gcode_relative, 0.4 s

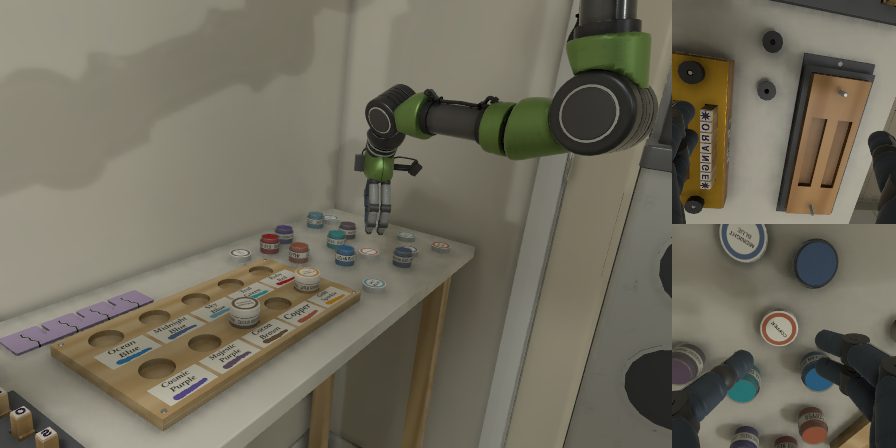R 373 -332 78, -1 2 -100, -64 77 2, 47, tips 0 -32 146, 12 32 147, -12 31 147. L 409 639 119, -7 -8 -99, -100 -5 7, 126, tips 0 75 145, 12 -74 147, -12 -74 147. Base. Camera -63 523 378, 49 -81 -31, -84 -54 8

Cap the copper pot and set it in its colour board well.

T1 G91 G1 X0.4 Y-0.6 Z-0.5 A0.0 B0.0 C0.0 S46.9
